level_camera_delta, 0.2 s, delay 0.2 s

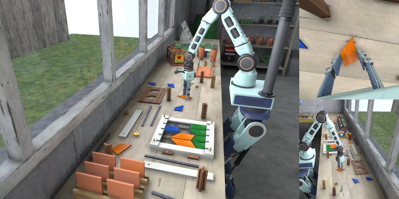R 267 680 1506, 0 100 0, -17 0 99, 51. Base. Camera 708, 0 43 90, 100 -1 0

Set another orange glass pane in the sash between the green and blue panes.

R494433468500486500495
